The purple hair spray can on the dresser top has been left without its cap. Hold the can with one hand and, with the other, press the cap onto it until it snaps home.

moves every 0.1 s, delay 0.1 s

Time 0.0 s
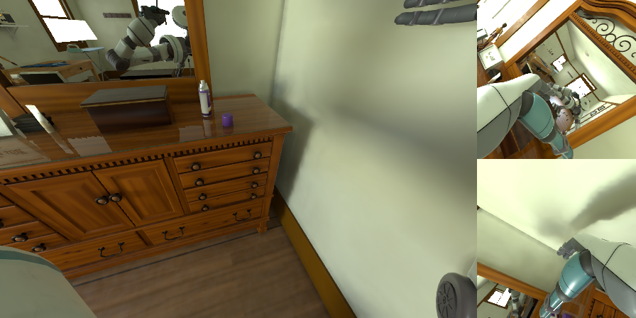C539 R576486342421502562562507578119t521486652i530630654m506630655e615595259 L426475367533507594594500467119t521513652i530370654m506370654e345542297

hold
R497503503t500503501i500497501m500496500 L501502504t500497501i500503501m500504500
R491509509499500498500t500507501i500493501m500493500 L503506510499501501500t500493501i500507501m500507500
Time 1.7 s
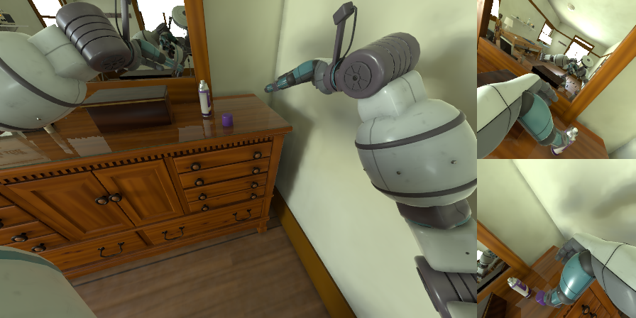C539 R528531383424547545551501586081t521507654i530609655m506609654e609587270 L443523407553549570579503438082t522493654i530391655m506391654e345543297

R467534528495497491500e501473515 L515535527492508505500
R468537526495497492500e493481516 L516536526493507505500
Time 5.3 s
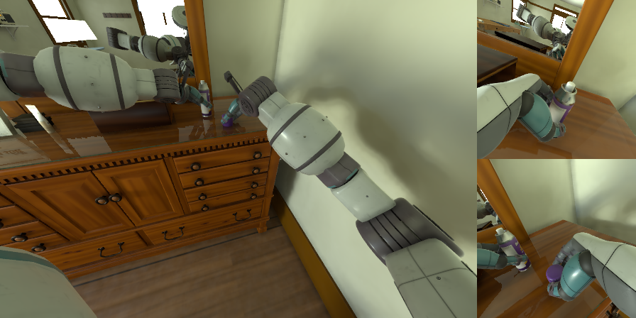C539 R490567407437571532545500589039t521527653i529586655m506586654e586577289 L462562432559564549563500422040t522473653i529413654m505412654e360509313

R500491501
R499481502500499500500
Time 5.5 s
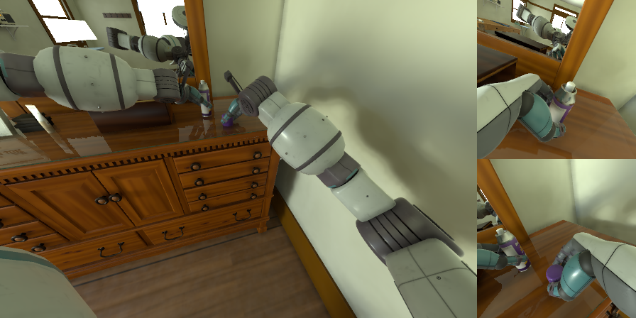C539 R490566407437571532545500589039t521527653i529586655m506586654e586577289 L462562432559564549563500422040t522473653i529413654m505412654e360509313

R497468503500496500500e501477508
R496458505500494500500e508457511
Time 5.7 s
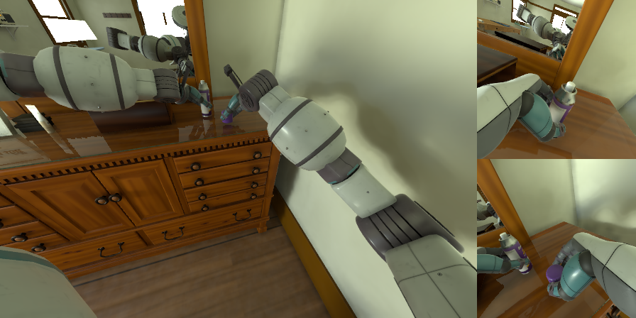C539 R490562407437571531544500590039t521527653i529586655m505586654e585575290 L462562432559564549563500422040t522473653i529413654m505412654e360509313

R494451508500491500500e507448512
R492449511500489500500e504440512
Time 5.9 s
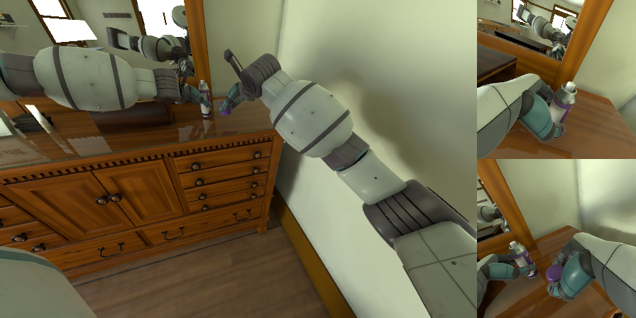C539 R489552408435571528540500592039t521527653i529586655m505586654e587567293 L462562432559564549563501422040t522473653i529413654m505412654e360509313

R487450516500488500500e500431511
R484453520500487500500e493427510
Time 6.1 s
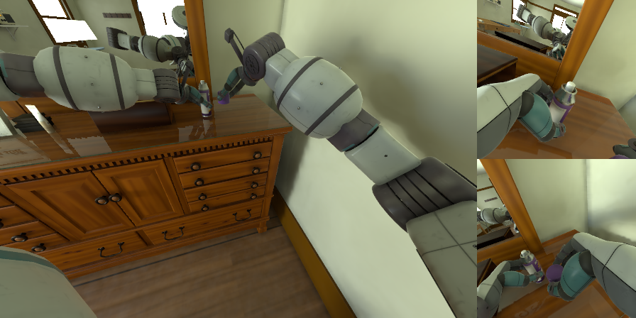C539 R486542411433571522531500595039t521527653i529586655m505586654e587555295 L462562432559564549563501422040t522473653i529413654m505412654e360509313

R479458524500487501500e480434510
R475463528501488501500e466440512 L499500500
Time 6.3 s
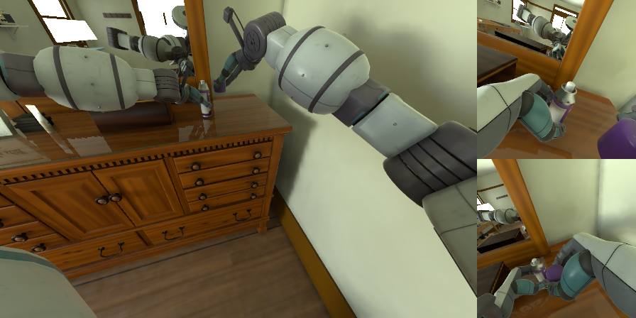C539 R481530416431571513519501598039t521527653i529586655m505586654e583533299 L462562432559564549563501422040t522473653i529413654m505412654e360509313

R470473533501489500500e451451512
R467484536501491500500e437461514
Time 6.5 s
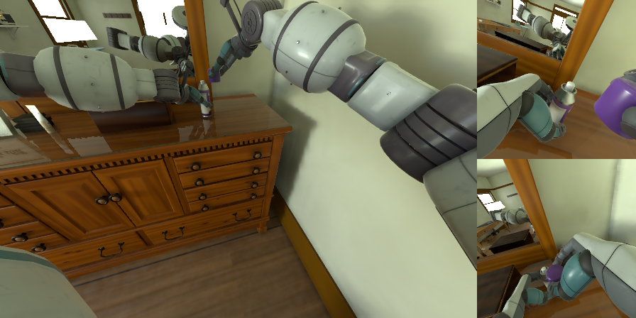C539 R475524422430571507511501599039t521527653i529586655m505586654e573522301 L462562432559564549563501422040t522473653i529413654m505412654e360509313

R468498533501494500500e437475511
R475510526501497500500e448487507 Le500501500
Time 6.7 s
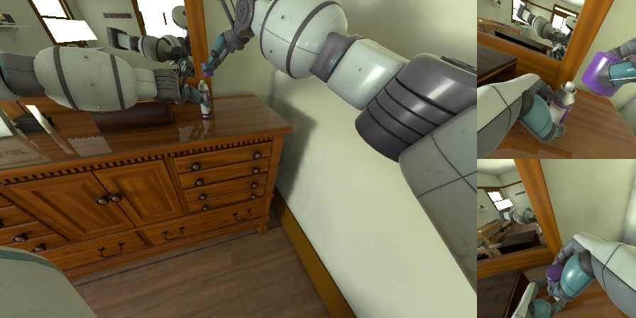C539 R468523429430571503505501600039t521527653i529586655m505586654e559516303 L462562432559564549563501422040t522473653i529413654m505412655e360509313

R486515516e471494503 Le500500500
R495516508e491498501 L501500500
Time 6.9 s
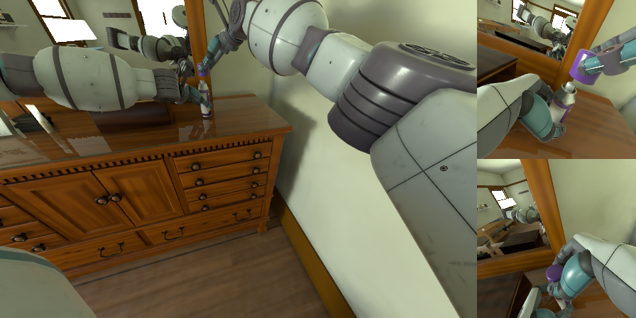C539 R464526432430571502503501600039t521527653i529586655m505586654e552515304 L462562432559564549563500422040t521473653i529413654m505412655e360509312

R500511503e501499500
L501500500
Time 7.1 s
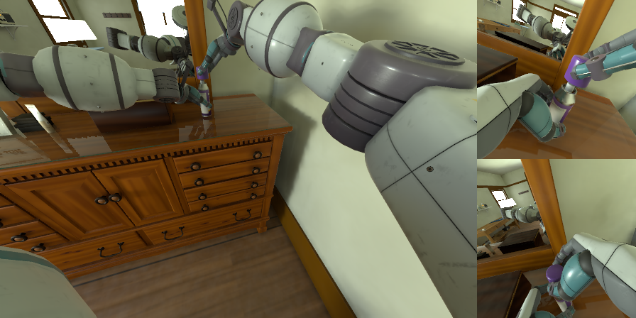C539 R463528433429571502504500600039t521527653i529586655m505586654e551514304 L462562432559564549563501422040t521473653i529413654m505412655e359509312

R500500500
hold
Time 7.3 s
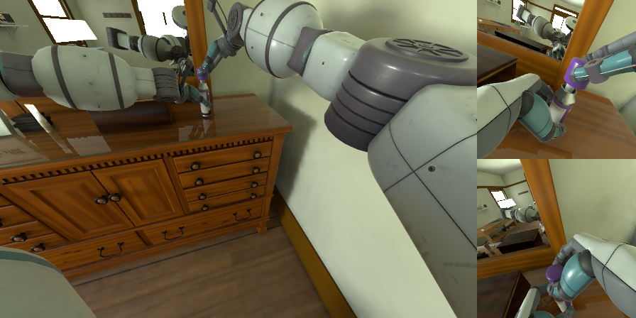C539 R464528433429571503504500600039t521527653i529586655m505586654e552514304 L462562432559564549563500422040t521473653i529413655m505412655e360509312

hold
R499502499
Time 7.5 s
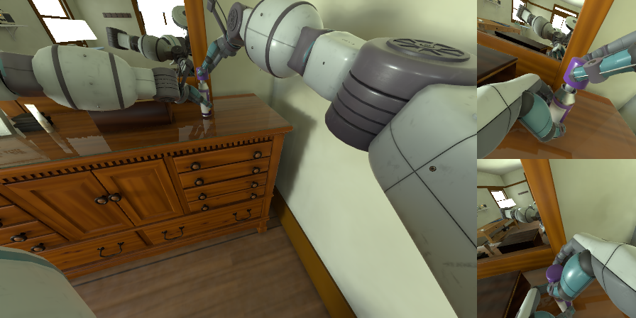C539 R464528433430571503504500600040t521527653i529587655m505587654e552514304 L462562432559564549563500422040t521473653i529413655m505412655e360509312

R498504498
R498506498
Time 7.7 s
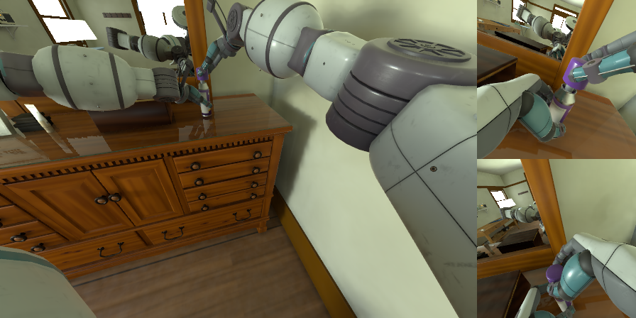C539 R463529433430571503504500600040t521526653i529587655m505587654e552514304 L462562432559564549563500422040t521473653i529413655m505412655e360509312

R499505498
R499505497
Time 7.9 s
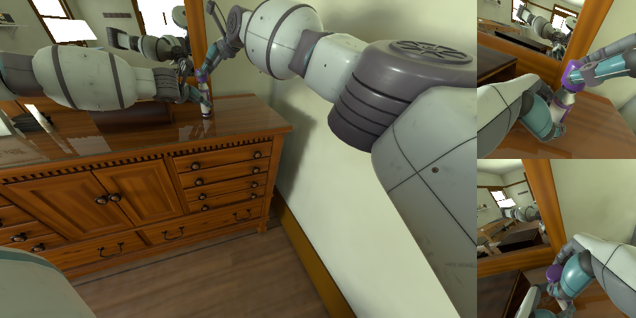C539 R463530432430571503504500600040t521526653i529587655m505587654e553514304 L462562432559564549563500422040t521473653i529413655m505412655e360509312

R499505497
R499506498
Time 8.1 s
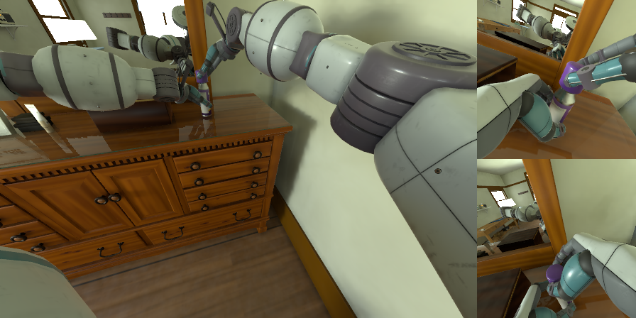C539 R463531431430571503504500600040t521526653i529587655m505587654e555515304 L462562432559564549563500422040t521473653i529413655m505412655e360509312

R499506499
R500506500
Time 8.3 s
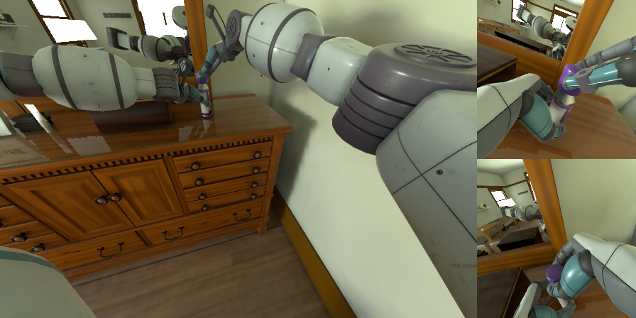C539 R462532431430571503504500600040t521526653i529587655m505587654e555515304 L462562432559564549563500422040t521473653i529413655m505412655e360509312

R500506500
R500505500
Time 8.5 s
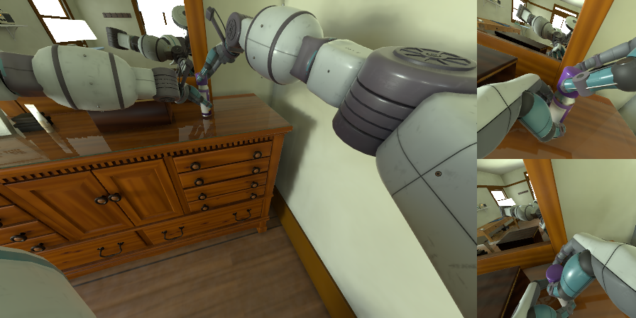C539 R463533431430571503504500600040t521526653i529587655m505587654e555516304 L462562432559564549563500422040t521473653i529413655m505412655e360509312

R500505500
R500505500
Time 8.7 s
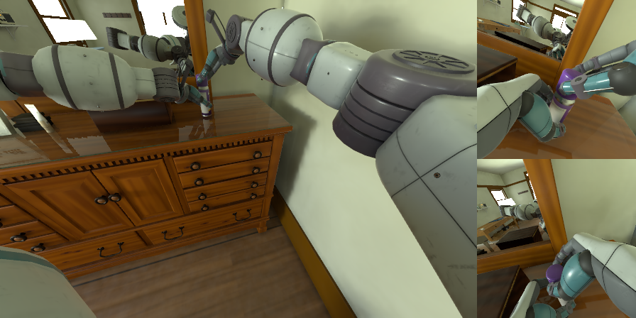C539 R463535431430571503504500600040t521526653i529587655m505587654e556517304 L462562432559564549563500422040t521473653i529413655m505412655e360509312

R500506500
R500505500
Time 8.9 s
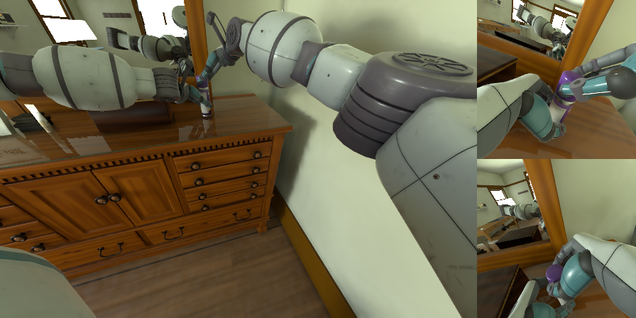C539 R463536431430571503504500600040t522526653i529587655m505587654e556517304 L462562432559564549563500422040t522473653i529413655m505412655e360509312

R500506500
R499507500
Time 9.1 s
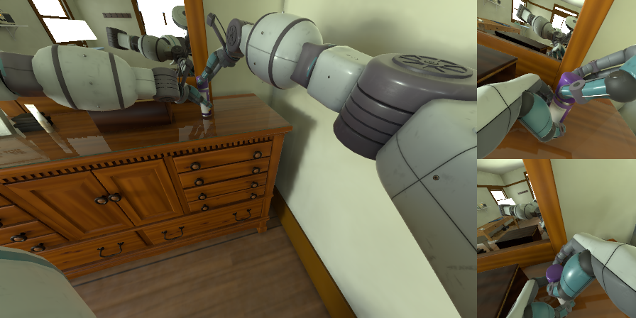C539 R463536431429571503504500600040t522526653i529587655m505587654e557518304 L462562432559564549563500422040t522473653i529413655m505412655e360509313

R499509501
R499511501
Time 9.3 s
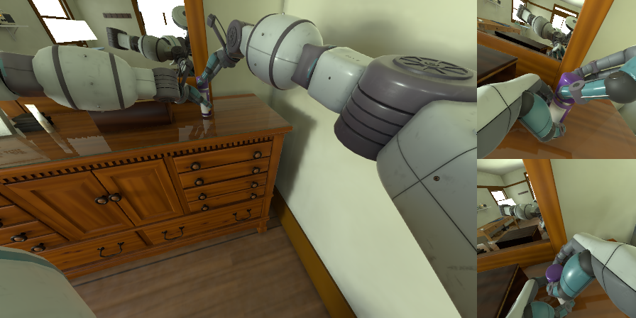C539 R463537431429571503504499600040t523526653i530587655m506586654e557518304 L462562432559564549563500422040t521473653i529413655m505412655e360509313

R499513501
R498514502
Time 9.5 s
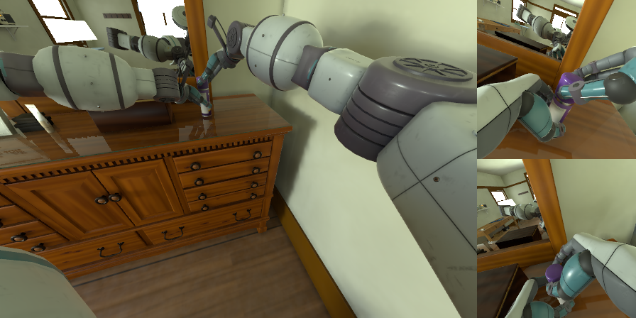C539 R463537431429570503504499600040t524526653i530587655m506586654e557518304 L462562432559564549563500422040t521473653i529413655m505411655e360509313

R498516502
R498517502
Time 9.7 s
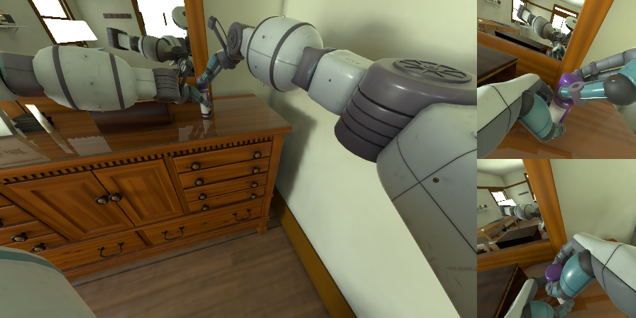C539 R463537431429570504504499600040t525526653i530587655m506586654e557519305 L462562433559564549563501422040t521472653i529413655m505411655e360509313

R500502502500500500500 L500502502
R498502503499500499500
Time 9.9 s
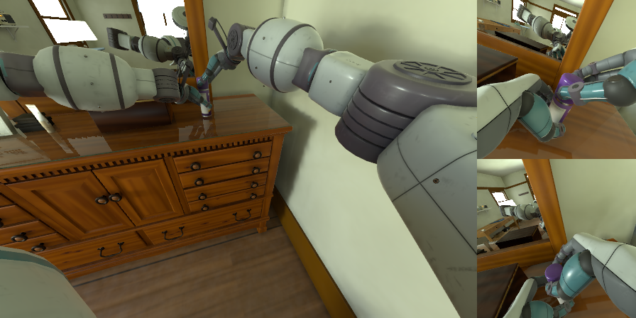C539 R463537431429570504504499600040t525526653i530587655m506586654e558519305 L462562433559564549563501422040t521472653i529413655m505411655e360509313

hold
hold
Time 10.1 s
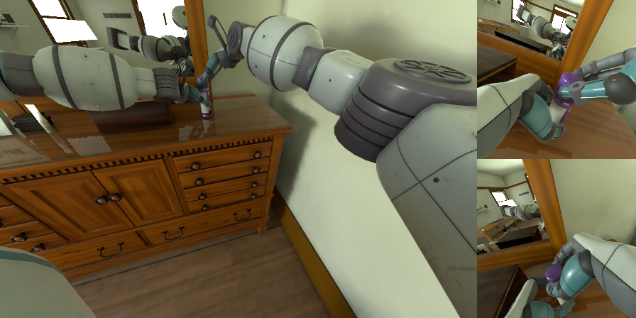C539 R463537431429571503504499600040t524526653i530587655m506586654e557519304 L462562432559564549563500422040t522473653i529413655m505412655e360509313

L500502501
hold
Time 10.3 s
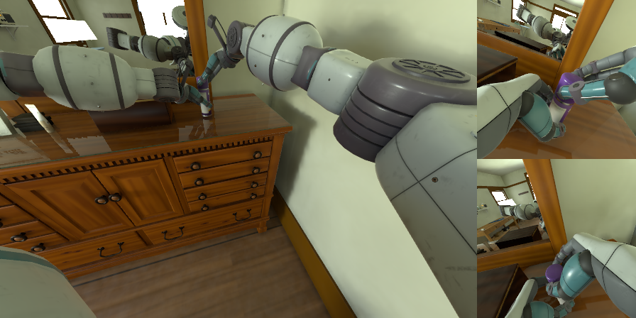C539 R463537431429571504504499600040t523526653i530587655m506586654e557519304 L462562433559564549563500422040t522473653i529413655m505412655e360509313

R499504501
R498502501t502532491
R498499501499500500500
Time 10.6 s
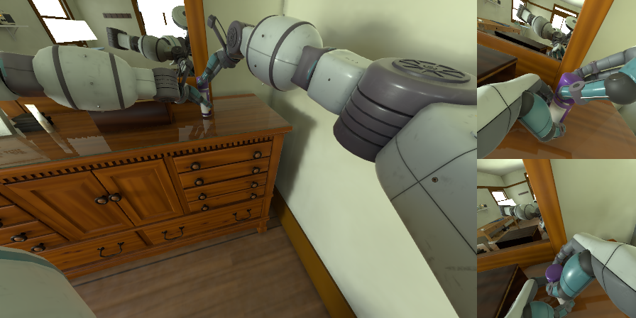C539 R463537431429571504504499600040t523526653i530587655m506586654e557519304 L462562433559564549563500422040t522473653i529413655m505412655e360509313

R498498501
R499498500
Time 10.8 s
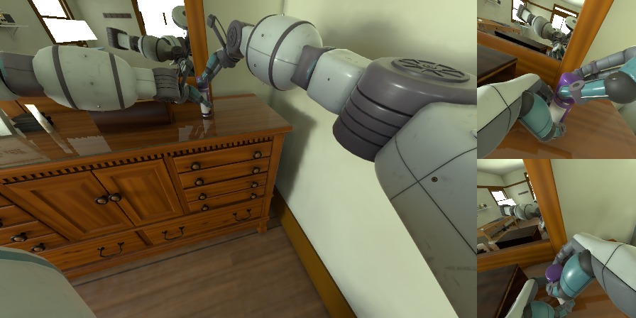C539 R463537431429571503504500600040t523526653i529587655m505586654e556519304 L462562433559564549563500422040t522473653i529413655m505412655e360509313

hold
hold
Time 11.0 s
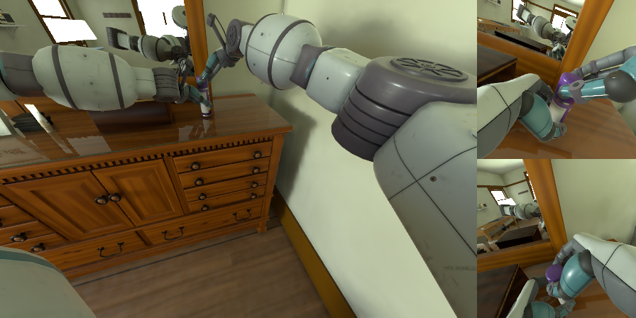C539 R463536431429571503504500600040t522526653i529587655m505586654e556518304 L462562432559564549563500422040t522473653i529413655m505412655e360509312

R500499500t504530492i500480494m501491497 L500502500t500471492i500519495m501510497
Rt502515497i500490498m500496499 Lt500486497i500509498m501505498
R500500500t499500500i500500501m500499500 L500503500t500501500i499500500m499500500
Rt500499500i500501500m500501500 L500502500i500499500m499500500
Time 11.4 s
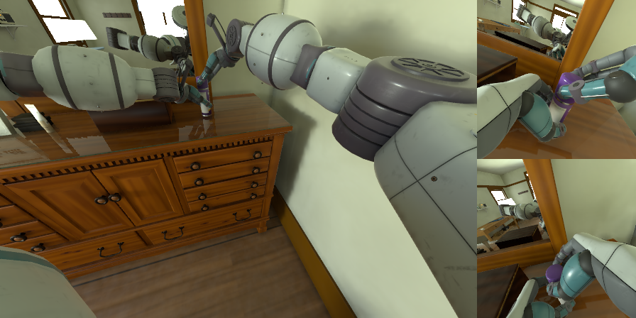C539 R463536431429571503504500600042t522525653i530588655m505587654e556518304 L462562432559564549563500422041t523474653i529412655m506411654e360509312

R500499500 Lm500499500
Rt501500500i500501500m500501500 L500501500t499500500i500499500
